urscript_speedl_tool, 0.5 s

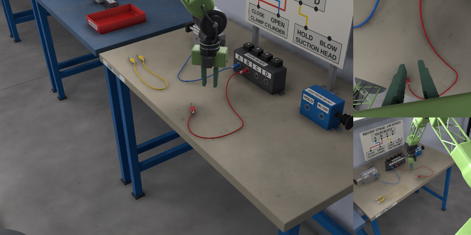R 74 791 1283, 0 100 0, 96 0 -27, 26. Base. Camera 853, -3 58 81, 100 5 0

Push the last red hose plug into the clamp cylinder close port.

speedl(in_tool([-0.128, -0.083, 0.017, -0.01, 0.01, -0.68]), a=5)
rq_move(190)
set_base([0.000, 0.000, 0.000])
